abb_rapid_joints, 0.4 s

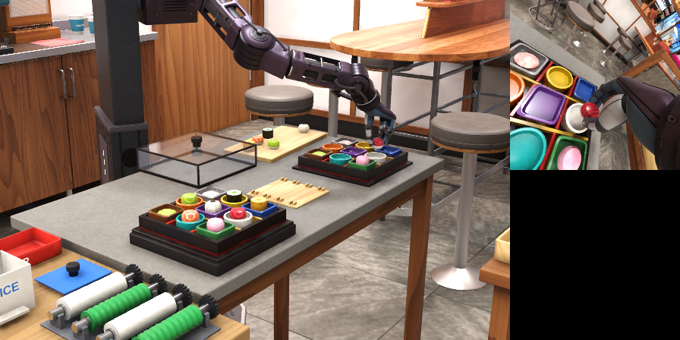R joints 17 53 -18 60 82 -45 -42, 479 -456 87, 0 0 -100, 97 26 0, 26, tips 13 20 104, 20 59 105, 5 58 105, -8 34 52, -18 34 47. Torso joints 830. Base. Camera -461 -1998 607, 34 88 -32, 93 -36 -1
MoveAbsJ [17.4,53.4,-18.3,59.8,82.5,-44.8,-42.4], vmax, fine, tool0;
g_MoveTo 26.0;
Set_thumb [12.6,19.8,104.5];
Set_index [19.5,58.5,105.0];
Set_middle [5.5,58.4,105.1];
Set_ring [-7.9,34.0,51.5];
Set_little [-17.8,33.7,46.8];
Set_torso [829.6];
Set_base [0.0,0.0,0.0];

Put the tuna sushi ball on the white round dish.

MoveAbsJ [18.1,50.9,-18.2,55.3,83.4,-43.8,-46.9], vmax, fine, tool0;
g_MoveTo 11.4;
Set_thumb [12.5,25.3,103.0];
Set_index [19.2,56.3,104.5];
Set_middle [5.4,55.8,104.4];
Set_ring [-8.0,34.0,52.1];
Set_little [-17.7,33.8,46.9];
Set_base [0.0,0.1,0.0];
